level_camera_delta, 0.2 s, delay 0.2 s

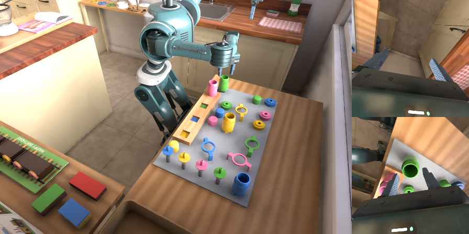R 287 659 1090, 0 100 0, 97 0 25, 62. L 484 450 1458, 0 100 0, 32 0 95, 110. Base. Camera 791, 0 68 74, 100 0 0

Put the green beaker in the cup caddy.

R500508500500500500500 L500500500 B500500500
